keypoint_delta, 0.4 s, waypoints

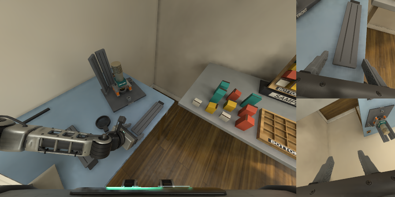R 407 3 420, -46 71 53, -76 -1 -64, 59. L -68 512 208, 43 71 56, 79 0 -61, 82. Base. Head 0 50. Camera 536, 0 77 64, 100 0 0

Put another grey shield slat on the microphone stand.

R500500500500500500500500500 L502508503 B500500500
